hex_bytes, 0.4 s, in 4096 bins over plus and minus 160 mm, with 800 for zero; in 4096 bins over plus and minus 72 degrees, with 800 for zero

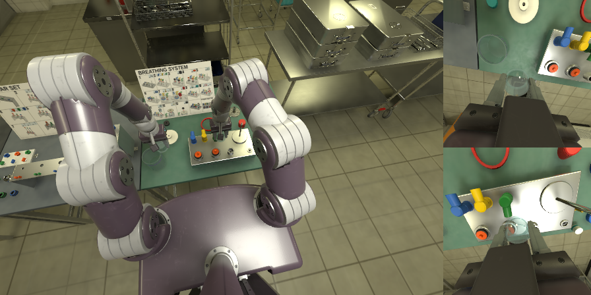R -6 736 459, -1 100 1, 98 1 19, 45. L -270 665 363, 0 100 1, 98 0 20, 45. Base. Camera 889, 0 88 47, 100 0 0

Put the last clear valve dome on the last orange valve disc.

6486B68FB8008008009D28017FC8018008008009ED800800800
